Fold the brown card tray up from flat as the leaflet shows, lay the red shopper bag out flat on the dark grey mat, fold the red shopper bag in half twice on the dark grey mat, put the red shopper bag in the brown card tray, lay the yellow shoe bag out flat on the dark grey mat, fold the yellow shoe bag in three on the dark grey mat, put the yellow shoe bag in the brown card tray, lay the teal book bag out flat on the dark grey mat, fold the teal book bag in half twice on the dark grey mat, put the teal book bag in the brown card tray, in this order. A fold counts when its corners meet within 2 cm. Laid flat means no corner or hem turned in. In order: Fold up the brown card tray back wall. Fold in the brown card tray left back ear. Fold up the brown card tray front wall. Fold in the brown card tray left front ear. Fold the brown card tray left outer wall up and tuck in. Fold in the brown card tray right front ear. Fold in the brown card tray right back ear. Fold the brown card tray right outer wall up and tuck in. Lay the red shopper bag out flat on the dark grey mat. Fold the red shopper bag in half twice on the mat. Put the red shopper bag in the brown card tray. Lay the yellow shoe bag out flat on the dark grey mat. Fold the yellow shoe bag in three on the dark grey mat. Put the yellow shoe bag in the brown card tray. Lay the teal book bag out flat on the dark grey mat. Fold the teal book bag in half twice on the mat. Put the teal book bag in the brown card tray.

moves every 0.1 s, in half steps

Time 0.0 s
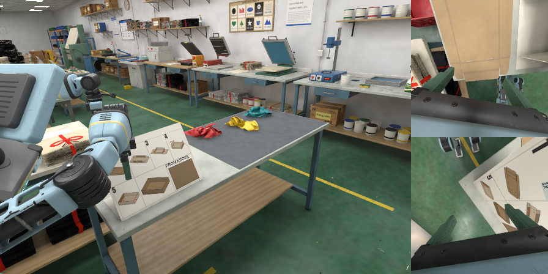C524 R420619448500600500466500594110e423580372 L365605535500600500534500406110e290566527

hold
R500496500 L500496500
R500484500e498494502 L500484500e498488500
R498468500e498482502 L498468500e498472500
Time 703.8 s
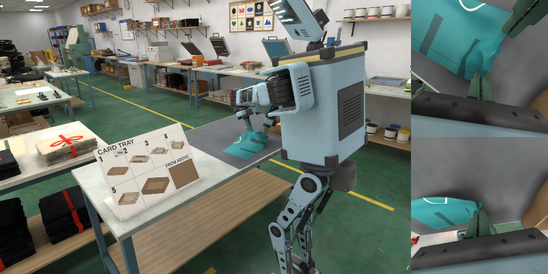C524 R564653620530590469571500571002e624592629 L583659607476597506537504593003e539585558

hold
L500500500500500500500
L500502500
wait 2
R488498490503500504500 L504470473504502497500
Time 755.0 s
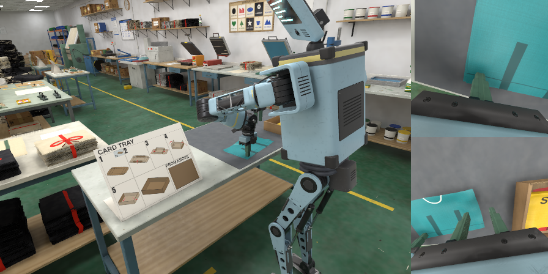C524 R578645629500600500568500573044e654585643 L551670564500600500568500573000e497586518

L497502496
L492500491
L489500488
L489496488
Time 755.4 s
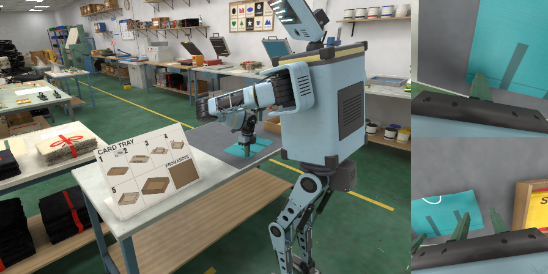C524 R578645629500600500568500573044e654585643 L550670562500600500568500573000e496586516

L492472493
L496444499
L500430500
L500434500
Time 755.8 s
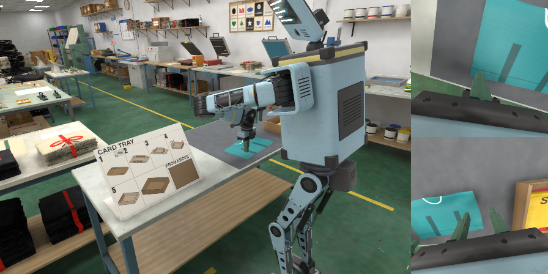C524 R578645629500600500568500573044e654585643 L549659561500600500568500573000e493580514

L500460500
L500488500
hold
hold
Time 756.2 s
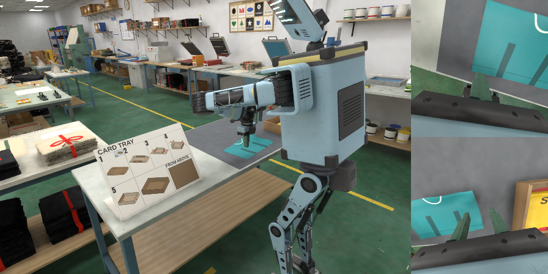C524 R578645629501600500568500573044e654585643 L549654561500600500568500573000e492577514

R526520470500530500497
R555540442500558502495
R565550429500566502500
R563546430500568500497
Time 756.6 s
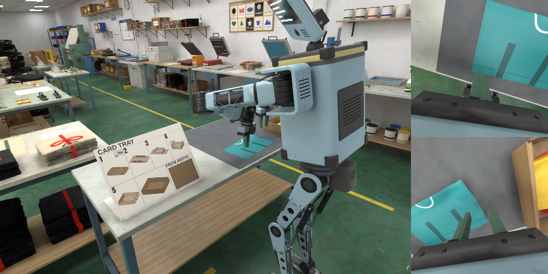C524 R587652619499600500589500547039e661591641 L549654561500600499568500573000e492577514

R565548429500570498500
R560544434500564500500
R537528460500540500500
hold
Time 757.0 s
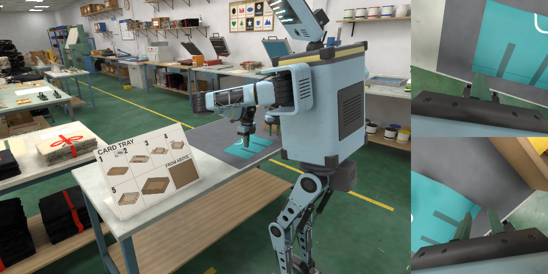C524 R599661606500600500600500505036e670600637 L549654561500600500568500573000e492577514

hold
hold
hold
hold
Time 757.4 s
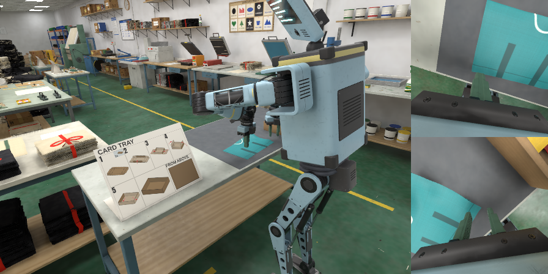C524 R599661606500600500600500504036e670600637 L549654561500600500568500573000e492577514

R504518497499500504500
R505536495500500508500
R505540495499500506500
R502532498
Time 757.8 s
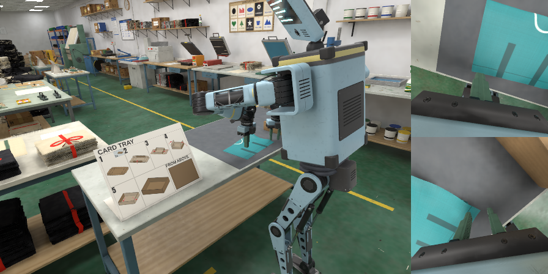C524 R600666605496600499600504504036e672602636 L549654561500600499568500573000e492577514

R500526500500500502500
R500518500
R500510500
hold
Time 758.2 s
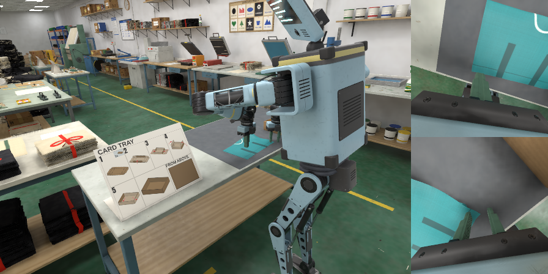C524 R600671605495600500600505504036e673604635 L549654561500600500568500573000e492577514

hold
R500504500
R500508500
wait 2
R498506498500500502497
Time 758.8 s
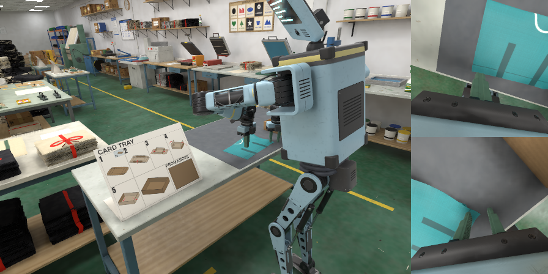C524 R600671605496600500600504504036e673604635 L549654561500600499568500573000e492577514

R494504499
R492504500499500504491
R487504499499500504486e496496503
R490504500499500504500
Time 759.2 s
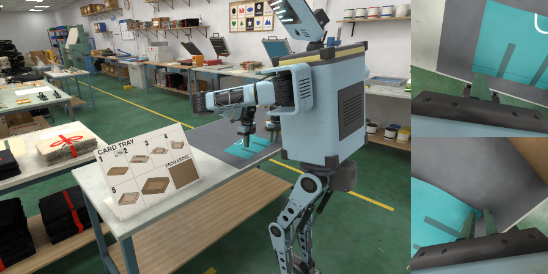C524 R598671605495600499600505504019e672603635 L549654561500600500568500573000e492577514

R490504500499500506493
R490504500
R490504500501500504493
R486504501501500504493
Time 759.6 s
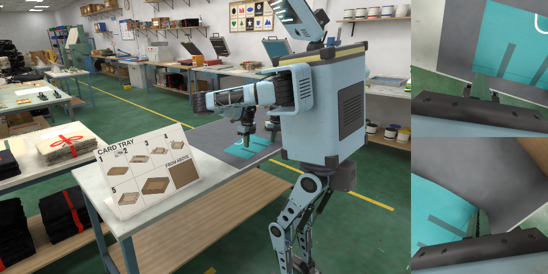C524 R597671605492600499600508504003e672603635 L549654561500600499568500573000e492577514

R492504500500502502495
R492504500
hold
R494504501
R494500501
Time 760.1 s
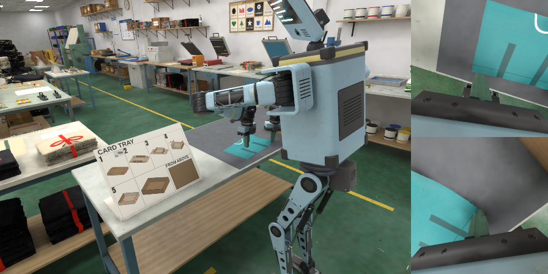C524 R596671605492600500600508503000e671604635 L549654561500600500568500573000e492577514

R496482501500500498500
R498460500501500494500
R500446498501500494500
R500448498501500494500
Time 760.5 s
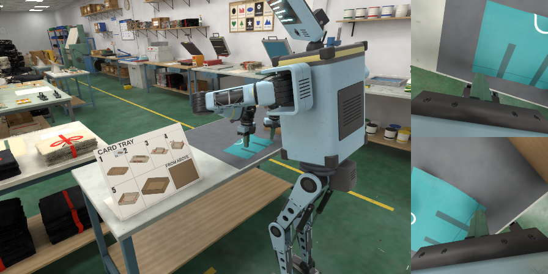C524 R595663605495600500600505503000e669602636 L549654561500600500568500573000e492577514

R500470500
hold
hold
hold
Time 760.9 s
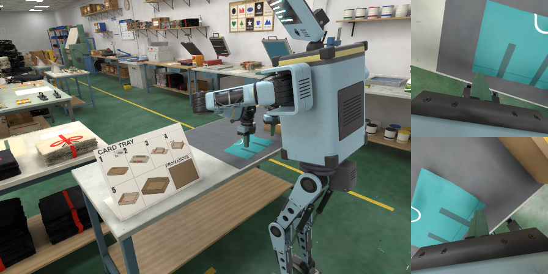C524 R595659605496600500600504503000e667600637 L549654561500600499568500573000e492577514

R491506514500474498513
R479514527500446498527
R476516532500438498500
R476516532500438498523e477480509
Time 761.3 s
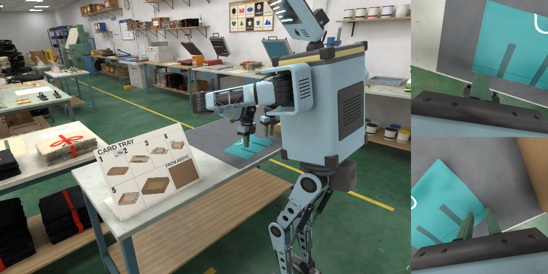C524 R591662610498600499592502540034e665598638 L549654561500600499568500573000e492577514

R476514530500438500500e477480509
R477516529502442500505
R484528522502456500500
R488534513500472500500
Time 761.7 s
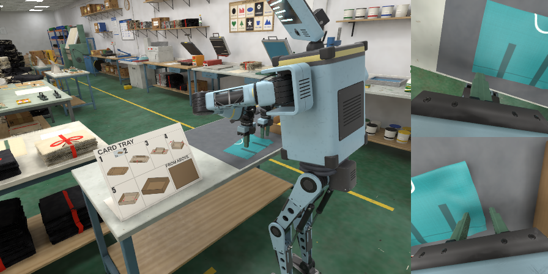C524 R587667616499600499570502571044e660596639 L549654561500600499568500573000e493577514

R497530507
R498520502
R500510500500500500500
hold
hold
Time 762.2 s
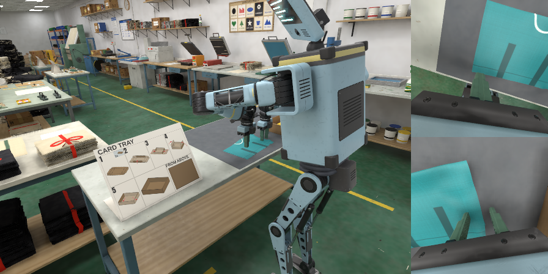C524 R586671616499600498568502573044e659597639 L549654561500600500568500573000e493577514

R497504496500500500495
R494506493500500500488
R494506493
R497506495500502500492
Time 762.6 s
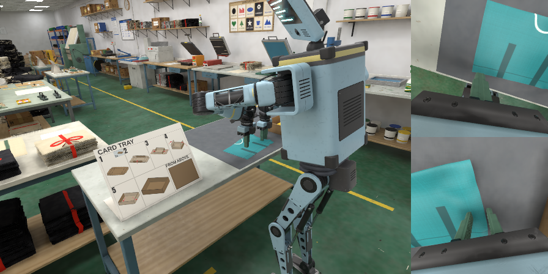C524 R585671615499600498568502574032e658597638 L549654561500600500568500573000e492577514

R494506493
R494506493500500500490
R494506491498500500490
R494506491496500503492
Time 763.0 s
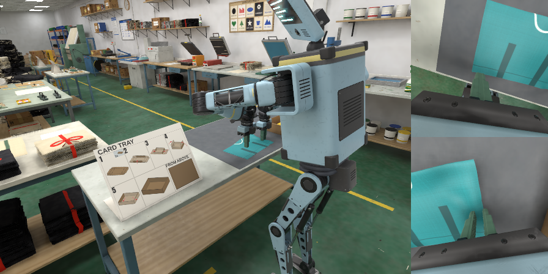C524 R584671614498600498568503573016e657598638 L549654561500600499568500573000e493577514

R494506489496500503492
R494506489495500503495
R494506491495500505495
R496506493495500505500
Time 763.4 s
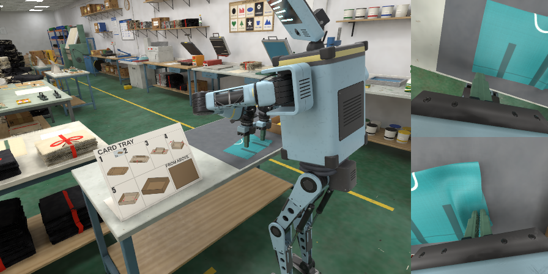C524 R583670613496600495568506573006e658598638 L549654561500600499568500573000e493577514

hold
R499502496
R499482496502500498500
R499458496503500495490
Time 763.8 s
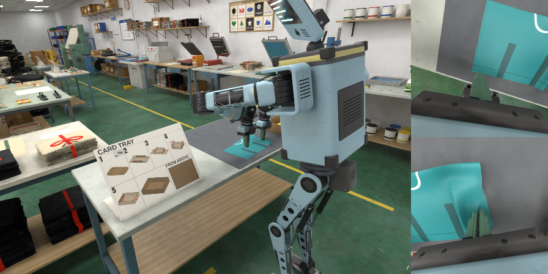C524 R583669612494600494568508573003e658598638 L549654561500600499568500573000e492577514

R498442498505500495500
R500444500505500495500
R500466500
R502490500
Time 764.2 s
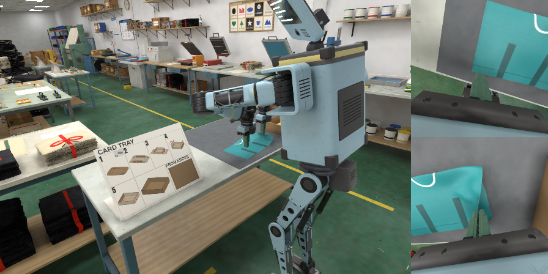C524 R583658612498600497568504573002e656594640 L549654561500600500568500573000e492577514

hold
R500500502
R498500500500500498500 L504500501500500502500
R492498500492500489500 L527498511505500505500
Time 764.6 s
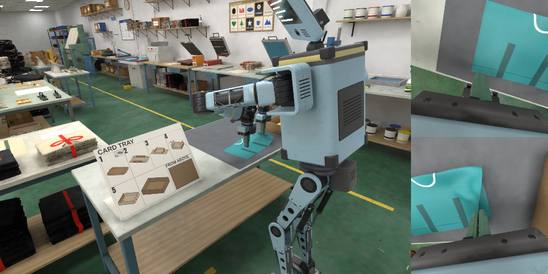C524 R582658612499600496568503573002e656594640 L550654562499600500568501574000e493577514

R484496499483500479500 L552496522509500506500
R479494498481500475500 L563494526510500508500
R479492498481500475500 L563492526510500510500
R479492498481500475500 L563492526512500510500
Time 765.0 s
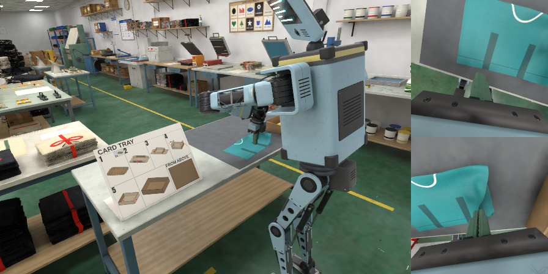C524 R578656612517597482568502573002e645593638 L563653567492599508568499573000e500580527

R479492498481500475500 L562494524512500508500e546508562
R479492498481498475500 L562494524510500508500
R481492498481498477500 L561494528510500508500
R487496499489500486500 L563506540510500508500
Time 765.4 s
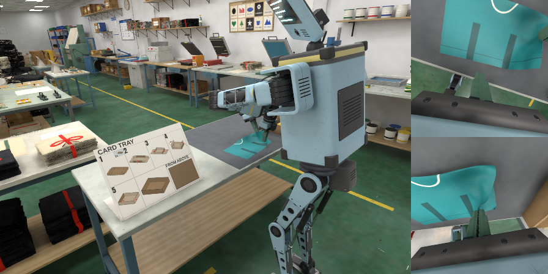C524 R574655611533589469568500574002e632593633 L575651572487598515568498573000e511582540

L562516552508500509500
L566522560508502507500
R502500502 L562522561509502506500
L553520556507500505500
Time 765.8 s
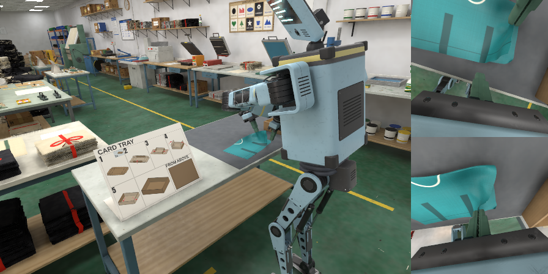C524 R574655611534588468568500573002e631593633 L589656584482596521568497573000e527586551

L542518553505500503500
L528518545
L517516541
L512514538502500500500
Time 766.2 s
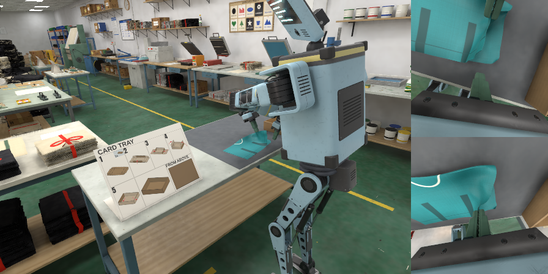C524 R574655611534588468568500573002e631593633 L597660596480595523568497573000e538588556

L509512535
L504508522
hold
hold
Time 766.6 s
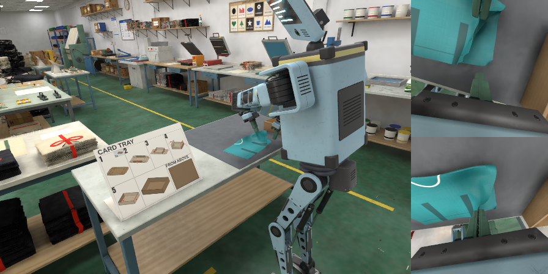C524 R574655611534588468568500573002e631593633 L598661600480595523568497573000e541589557

hold
L484502513
L469502529
L462502534
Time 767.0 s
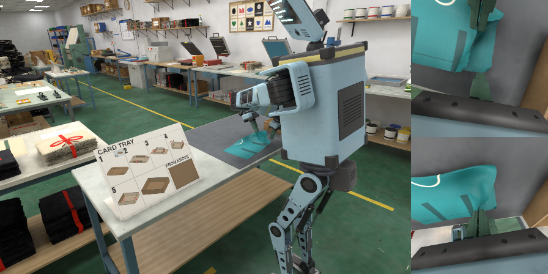C524 R574655611534588468568500573002e631593633 L593661604480595523568496573000e539588557

L466504532
L476512523
L487520515
L497526507
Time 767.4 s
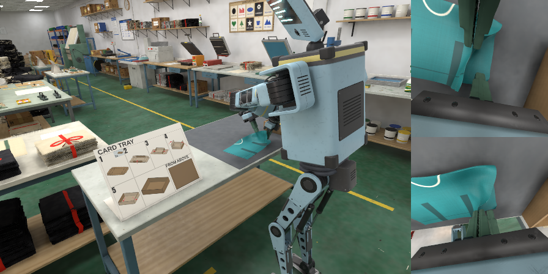C524 R574655611534588468568500573002e631593633 L589665608480595523568496573000e538588556

L504528501
L511520502
L515508503
L519502502
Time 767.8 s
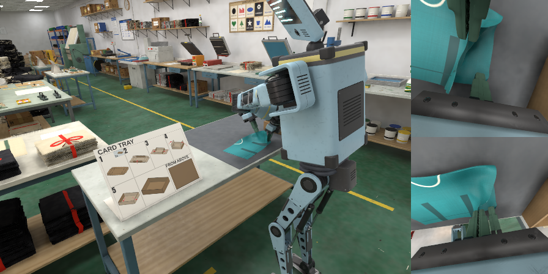C524 R574655611534588468568500573002e631593633 L591668609480595523568496573000e541591556

L519502502
L517502503
L515502503
L511504502
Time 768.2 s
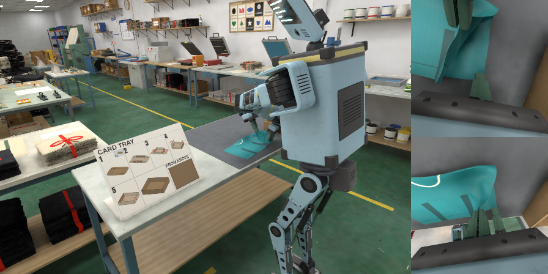C524 R574655611534588468568500573002e631593633 L595669609480595523568496573000e544591557

L506504501
hold
hold
L500502500
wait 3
L498504498
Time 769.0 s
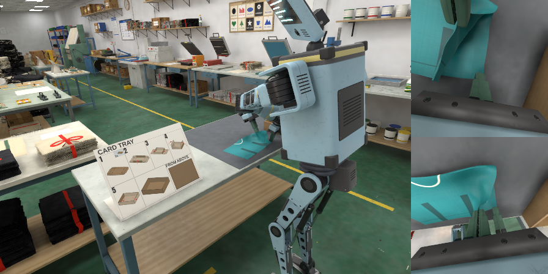C524 R574655611534588468568500573002e631593633 L595669609480595524568496573000e545592557

L496506499
L494506499
L497502496
L505486485
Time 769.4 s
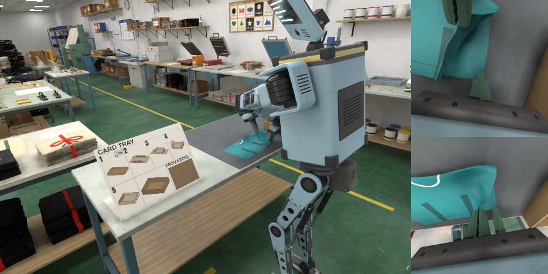C524 R574655611534588468568500573002e631593633 L595669609480595523568496573000e545592557

L517468474
L526456470e496490503
L526458470
L516474480
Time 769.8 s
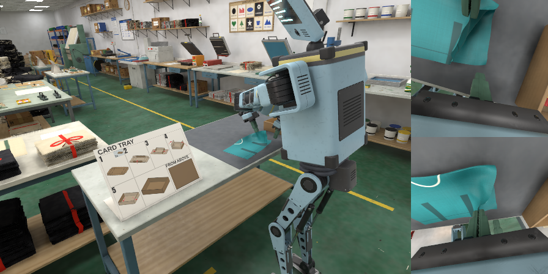C524 R574655611534588468568500573002e631593633 L600660602480595524569496573000e544589558

hold
hold
hold
hold
R510510500500500512500 L511490483500500500525
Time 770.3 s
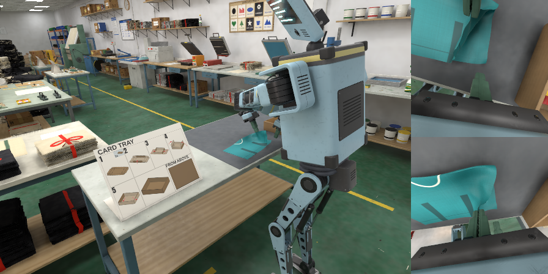C524 R574655611534588468568500573002e631593633 L600660602480595523568496573000e544589558

R522520499503502526500 L522480469500500500540
R528524498505502534500 L527476464500500500540
R526524499505502534500 L523478465500500500531
R520528500497502527500 L514488479
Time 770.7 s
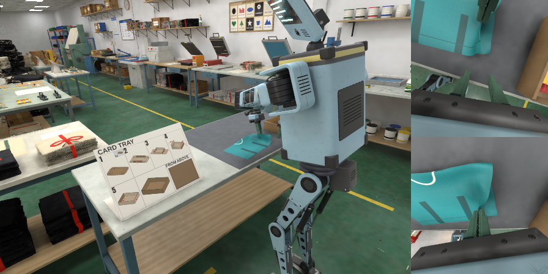C524 R579660611513595471567512573002e647596637 L605655594480595524568496573048e544588558

R515534501491502524500 L505496493
R511538504488502523500
R511536504490502520510
R511520504495502513508
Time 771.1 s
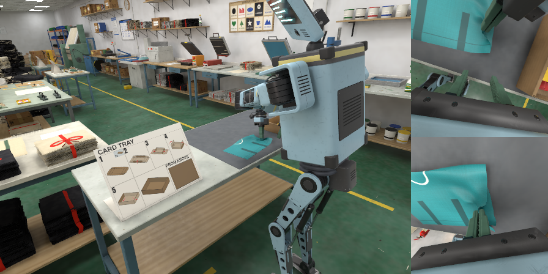C524 R582667612497593464565529570006e659600637 L606655594480595523568496573050e545588559

R508504507497500505513
R506500507
R506500507500500500518
R508498509
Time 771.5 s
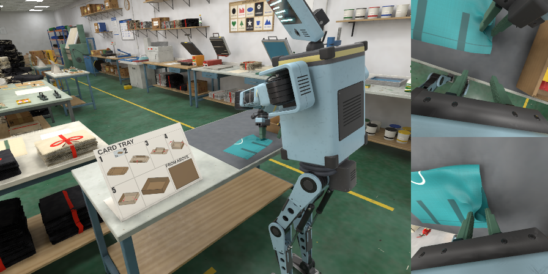C524 R583668613495593463564531570029e662600637 L606655594480595523568496573050e545588559

R508494509500500500508
R508476509e506480511
R506456511502500498506e505472513
R497452515504500491500
